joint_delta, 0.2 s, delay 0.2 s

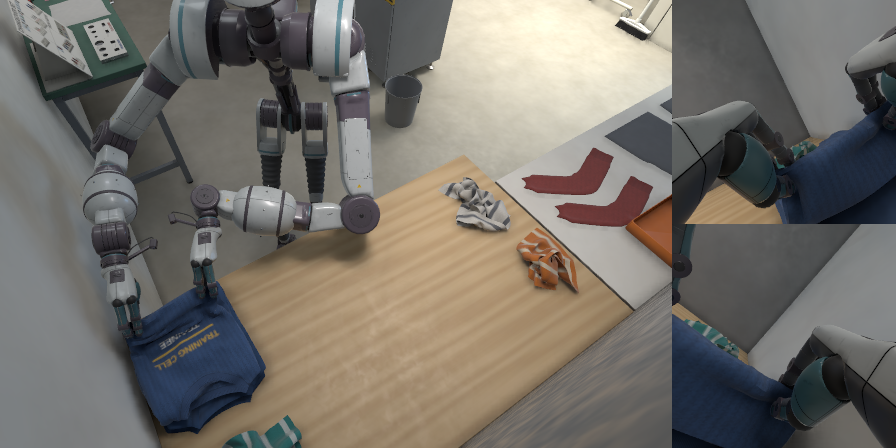R joints 38 46 -23 106 36 -23 5, 792 -263 937, 63 17 -76, 66 39 64, 3, tips 23 39 154, 29 63 155, 6 63 156. L joints 66 13 -79 109 -33 -105 89, 670 -107 937, 65 11 -75, -70 -32 -64, 5, tips 19 -39 154, 35 -63 155, 4 -65 157. Torso joints 491. Base. Camera 1117 293 1971, -56 -6 -83, -9 100 0

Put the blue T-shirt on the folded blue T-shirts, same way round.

R455510511495498559495497t502533488i499479491m500489494 L460485490478438511507496t506467488i493519491m502514493 B500500500
